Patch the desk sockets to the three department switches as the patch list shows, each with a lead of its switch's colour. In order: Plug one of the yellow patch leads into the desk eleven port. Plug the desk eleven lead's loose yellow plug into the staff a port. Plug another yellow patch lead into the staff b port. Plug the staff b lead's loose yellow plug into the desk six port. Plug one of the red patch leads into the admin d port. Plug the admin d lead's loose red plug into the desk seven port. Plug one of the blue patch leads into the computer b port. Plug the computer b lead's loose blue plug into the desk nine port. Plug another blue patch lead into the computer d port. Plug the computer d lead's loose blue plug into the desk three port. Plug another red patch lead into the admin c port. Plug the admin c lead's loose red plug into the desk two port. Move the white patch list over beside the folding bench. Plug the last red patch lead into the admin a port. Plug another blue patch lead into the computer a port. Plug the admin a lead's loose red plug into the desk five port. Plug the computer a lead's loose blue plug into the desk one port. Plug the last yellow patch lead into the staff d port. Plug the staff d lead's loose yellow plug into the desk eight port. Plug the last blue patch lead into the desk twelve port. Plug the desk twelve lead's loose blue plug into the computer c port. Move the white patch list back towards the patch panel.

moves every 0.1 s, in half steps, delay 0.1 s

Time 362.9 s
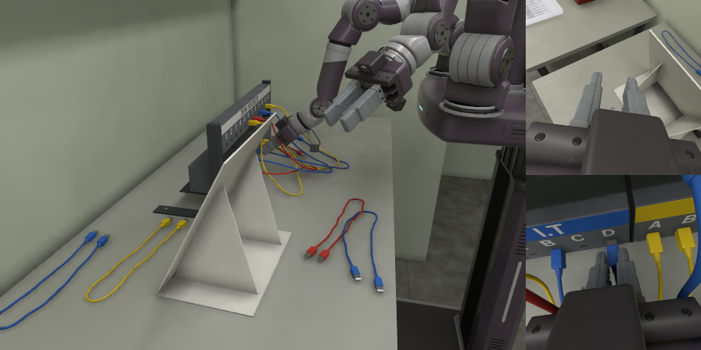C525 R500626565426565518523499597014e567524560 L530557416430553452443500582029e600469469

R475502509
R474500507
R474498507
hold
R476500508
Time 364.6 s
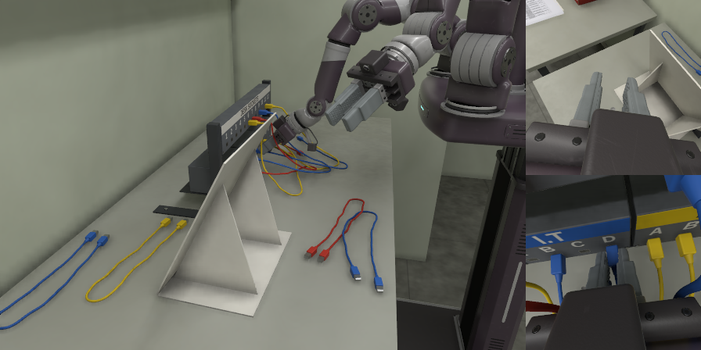C525 R498626565427566518524499597014e567525561 L531557416430553452443500582029e600469469

R478500507
hold
hold
hold
R484500505
R489500503
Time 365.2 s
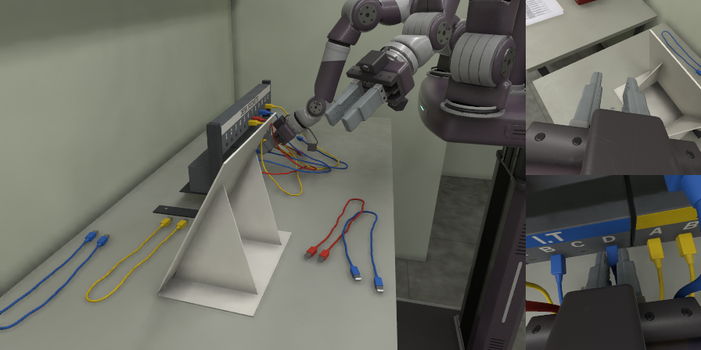C525 R498626565427566518524499597014e567525561 L530557416430553452443500582029e600469469

R496498503
R501498503501500503510
hold
R504500502
R504498500
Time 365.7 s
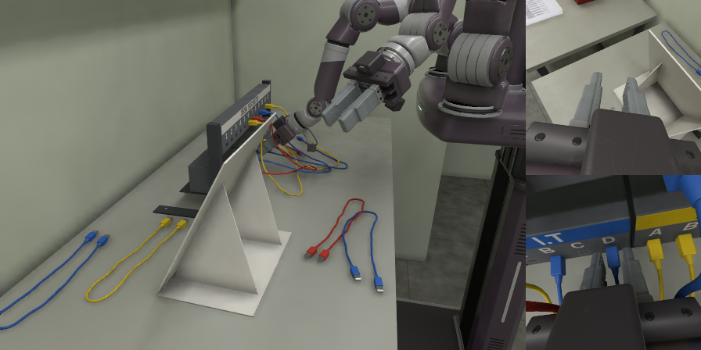C525 R498626565426565519524499597024e567525560 L529557416430553452443500582029e600469469

R504496500
R504492500
R504484500
R512468499498500499500
R522454498498500495503
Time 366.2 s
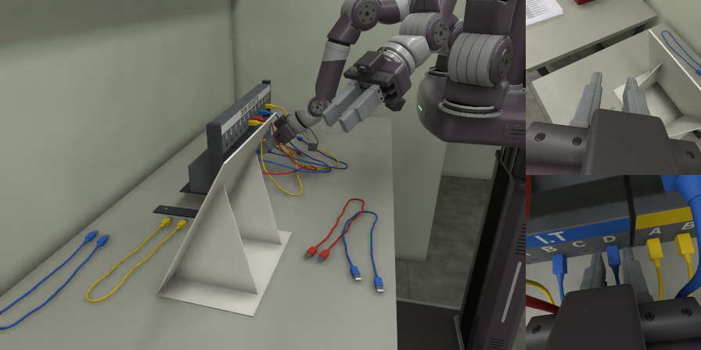C525 R498624565426564519524499597024e568523560 L529557416430553452443500582029e600469469

R540440492496500487500
R557430487493500478500
R562432485493500474500
R557440487495500475500
R541456490496500482500
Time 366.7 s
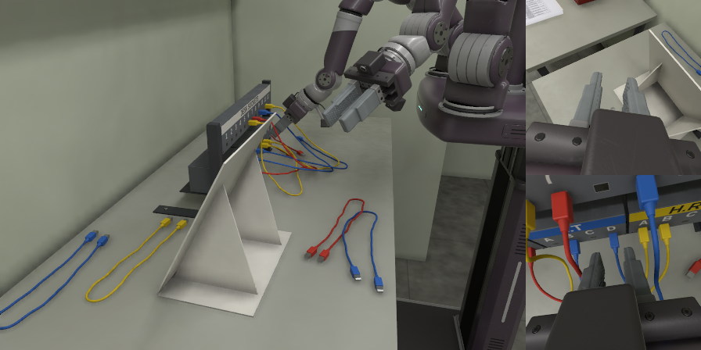C525 R509609562435575516523500597027e576503560 L530557416430553452443500582029e600469469

R525474495497500489500
R514488498
R506494501499500497500
hold
hold
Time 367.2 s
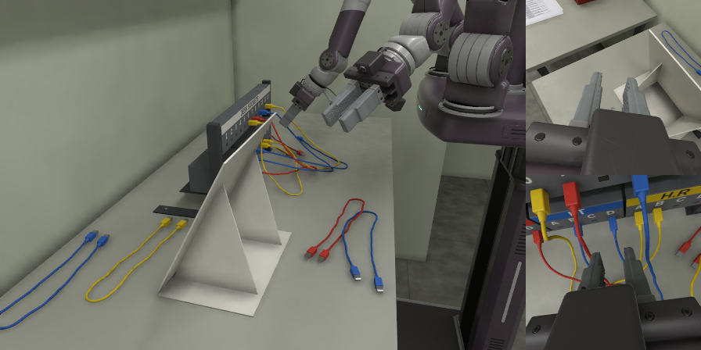C525 R515602560442581514523500597027e581494561 L529557416430553452443500582029e600469469

R498506504501502503500
R490514506501500507500
R478530507502500513500
R468542510504500518500
R465548511505500521500
